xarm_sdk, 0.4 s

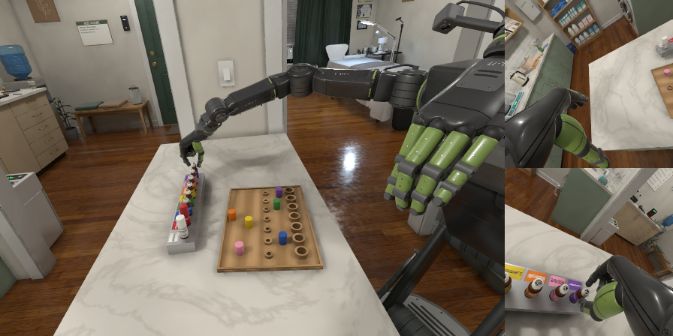R 621 -570 91, 3 -2 -100, 78 -63 4, 13, tips 15 27 124, 15 67 125, 6 43 69, -10 41 61, -22 40 55. L 448 128 335, 0 0 -100, -100 0 0, 96, tips 15 12 123, 21 -106 124, 4 -106 125, -13 -107 122, -28 -104 102. Base. Camera 746 290 511, -33 -81 -48, -91 41 -6
right.set_servo_cartesian([621.2, -570.1, 90.8, 177.9, -0.2, 51.2])
right.set_gripper_position(112)
right.move_thumb(14.7, 27.3, 124.3)
right.move_index(14.8, 66.5, 125.0)
right.move_middle(6.5, 43.4, 69.4)
right.move_ring(-9.7, 41.0, 61.3)
right.move_little(-21.8, 39.9, 55.3)
left.set_servo_cartesian([447.8, 128.2, 335.3, 179.8, 0.1, -90.0])
left.set_gripper_position(850)
left.move_thumb(15.0, 12.0, 123.1)
left.move_index(21.1, -105.6, 124.2)
left.move_middle(4.0, -106.2, 125.3)
left.move_ring(-12.5, -106.9, 121.5)
left.move_little(-28.1, -104.4, 102.2)
base.move(0.0, 0.0, 0.0)

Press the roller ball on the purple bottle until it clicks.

right.set_servo_cartesian([629.8, -576.8, 111.7, 182.9, -0.2, 51.2])
right.set_gripper_position(105)
right.move_thumb(14.8, 27.5, 124.3)
right.move_index(14.8, 65.5, 125.0)
right.move_middle(6.5, 43.0, 72.6)
right.move_ring(-9.7, 41.3, 63.9)
right.move_little(-21.6, 39.4, 58.6)
left.set_servo_cartesian([447.5, 128.2, 335.5, 179.8, 0.0, -90.0])
base.move(-0.1, -0.1, 0.0)
